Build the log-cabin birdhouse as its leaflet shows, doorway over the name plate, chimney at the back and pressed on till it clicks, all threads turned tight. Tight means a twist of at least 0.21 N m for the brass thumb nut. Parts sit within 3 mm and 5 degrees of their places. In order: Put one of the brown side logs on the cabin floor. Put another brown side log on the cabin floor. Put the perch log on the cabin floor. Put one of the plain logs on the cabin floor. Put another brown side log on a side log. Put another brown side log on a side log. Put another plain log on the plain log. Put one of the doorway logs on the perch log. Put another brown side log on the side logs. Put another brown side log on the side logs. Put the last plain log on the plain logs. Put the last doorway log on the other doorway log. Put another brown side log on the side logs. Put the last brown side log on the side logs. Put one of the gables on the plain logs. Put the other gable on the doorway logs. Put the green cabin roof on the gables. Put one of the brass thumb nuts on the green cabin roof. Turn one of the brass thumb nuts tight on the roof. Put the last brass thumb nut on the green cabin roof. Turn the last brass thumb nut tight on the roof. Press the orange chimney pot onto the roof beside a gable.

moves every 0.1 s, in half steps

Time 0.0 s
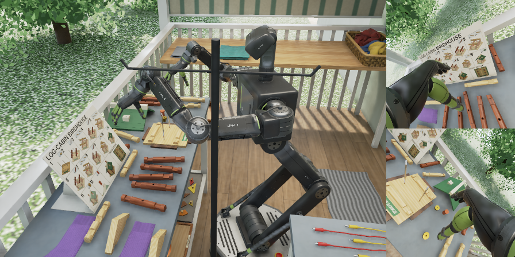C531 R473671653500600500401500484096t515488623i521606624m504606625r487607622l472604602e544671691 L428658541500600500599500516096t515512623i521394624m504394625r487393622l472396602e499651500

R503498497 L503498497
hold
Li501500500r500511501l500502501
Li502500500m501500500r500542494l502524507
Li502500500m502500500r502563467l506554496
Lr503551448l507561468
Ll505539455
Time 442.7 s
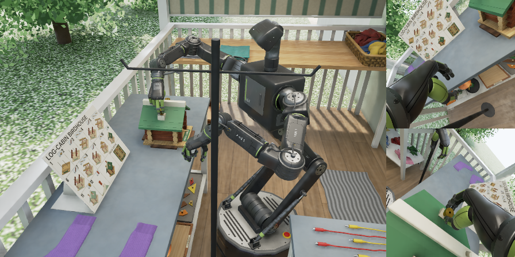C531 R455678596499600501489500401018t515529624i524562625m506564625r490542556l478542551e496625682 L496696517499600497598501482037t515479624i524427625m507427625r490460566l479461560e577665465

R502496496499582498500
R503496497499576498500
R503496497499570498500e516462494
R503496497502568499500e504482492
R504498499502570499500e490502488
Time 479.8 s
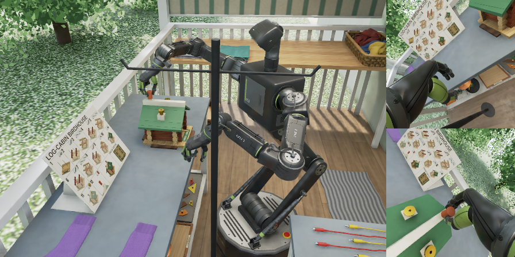C531 R439664615498600500407499464016t514530624i524561626m506561625r490543556l478542551e501630690 L496696517499600497598501482037t515479624i524427625m507427625r490460566l479461560e577666465

R503510500
R503504500
hold
hold
R503502500t502511497i499492497m500497498
R503506500t502514496i498490497m500496498
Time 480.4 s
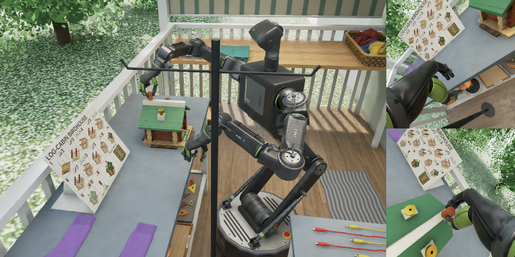C531 R440665616498600500407499464015t514530624i524561626m506560625r490543556l478542551e501631691 L496696517499600497598501482037t515479624i524427625m507427625r490460566l479461560e577666465

R503510500
R502514499502500499500t502517495i498490497m500496498
R502518499t503519494i498488496m500495498
R501522502t503521493m500494497
R501522502
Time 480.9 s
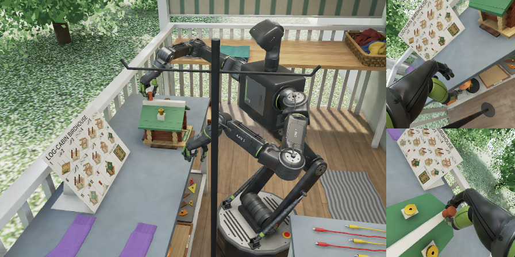C531 R440667615498600501407498464014t513530624i524560626m506560624r490543556l478542551e501631691 L496696517498600497598501482037t515479624i524427625m507427625r490460566l479461560e577666465

R501520502t505520493i497488495m499494498
R501522502
R501522502
R501522502
hold
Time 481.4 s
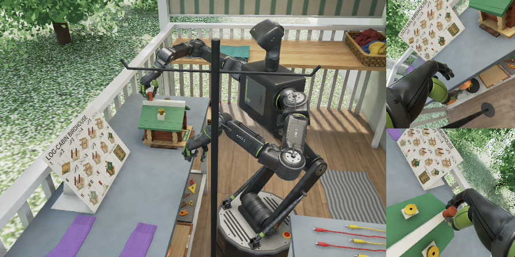C531 R440668615497600500407498464014t512530623i524560625m505560624r490543556l478542551e501632691 L497696517498600497598501482037t515479624i524427625m507427625r490460566l479461560e577666465

hold
R501514502t507521494
R501508502
R501504502
R501498502
R501496502
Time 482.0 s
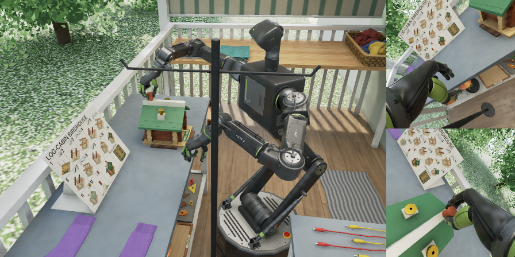C531 R440667615499600501407499464014t513530624i524560625m505560624r490543556l478542551e501631691 L496696517499600497598501482037t515479624i524427625m507427625r490460566l479461560e577666465

R500494500
R502492499
R503490500
hold
hold
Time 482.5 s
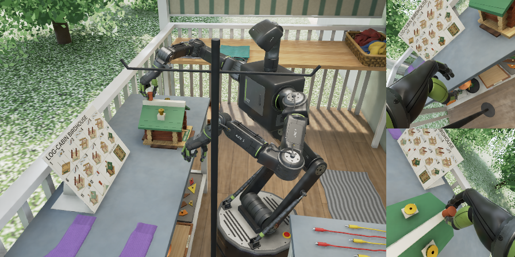C531 R440667616499600501407499464015t514530624i524561625m505559624r490543556l478542551e501631691 L496696517499600497598501482037t515479624i524427625m507427625r490460566l479461560e577666465

Rt505516495i498490497m500496499
Rt501506499i499497499m500499500
R502492499t500499500i500501500m500501500
Rt500497500i500503500m500503500
Rt500496500i500505500m500505500
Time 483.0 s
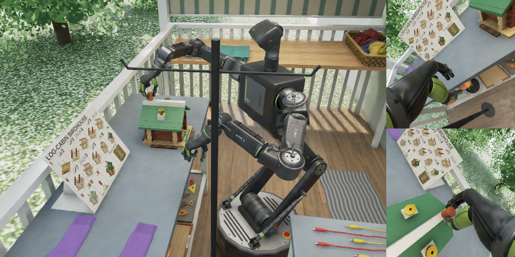C531 R440666616498600501407499464020t513527624i524563626m505562625r490543556l478542551e501631691 L496696517499600497598501482037t515479624i524427625m507427625r490460566l479461560e577666465

Rt501491499i500510499m500511500r500500503l501498503
Rt501493500i500508500r500499504l500499503
Rt501496500m501506500r500498507l500499504
Rt501500500r500499504l500499502
Rr500500504l501498504
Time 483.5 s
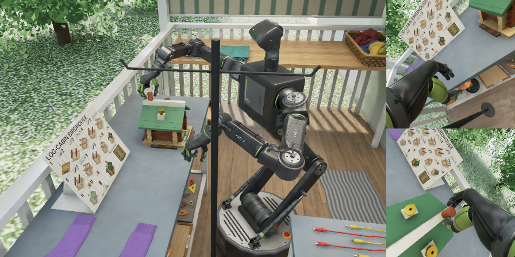C531 R439666615499600501407499464036t515521624i524572626m506571625r490541562l478540555e501631691 L496696517499600497598501482037t515479624i524427625m507427625r490460566l479461560e577666465

Rm500501501r500500502
R503500500r500500502l501499503
R504500499r500500502
R503488497l500500502
R503470497r500499501
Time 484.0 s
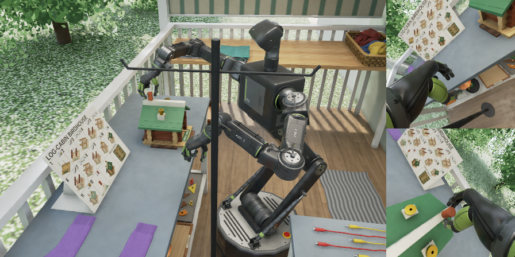C531 R440665615499600501407499464036t515521624i524572626m506573626r490541566l479539559e501631690 L496696517499600497598501482037t515479624i524427625m507427625r490460566l479461560e577666465

R507446499e502476493
R515432503
R544432515
R574442529
R593454539
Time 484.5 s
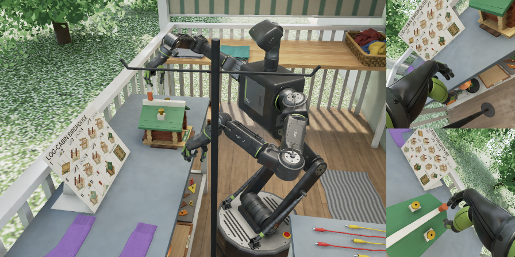C531 R451649620498600501407499464036t515521624i524572626m506573626r490540566l478539560e505627693 L496696517499600497598501482037t515479624i524427625m507427625r490460566l479461560e577666465

R599462543
R600468544
R597470541
R595472538500498497500
R586474534
